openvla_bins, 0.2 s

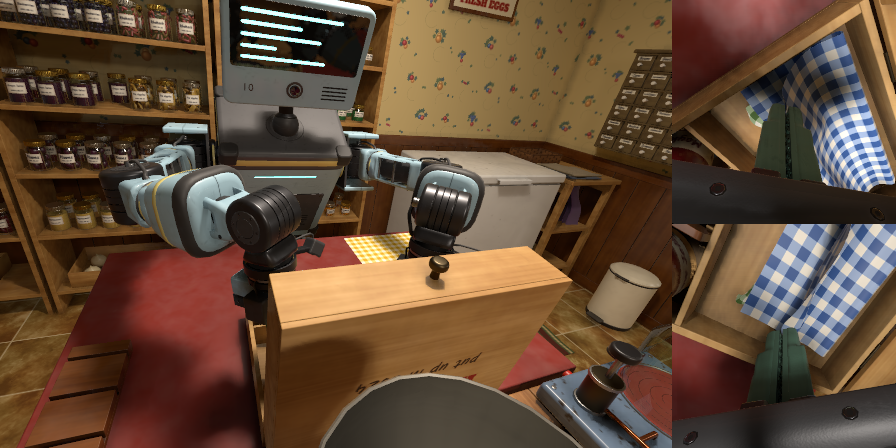R -83 183 486, 3 92 40, 90 15 -41, 1. L 125 171 563, -18 93 32, -40 23 -89, 1. Base. Camera 468, 11 -89 -45

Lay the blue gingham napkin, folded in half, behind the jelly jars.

127 130 133 132 126 129 0 126 130 132 134 128 129 0 128 128 128
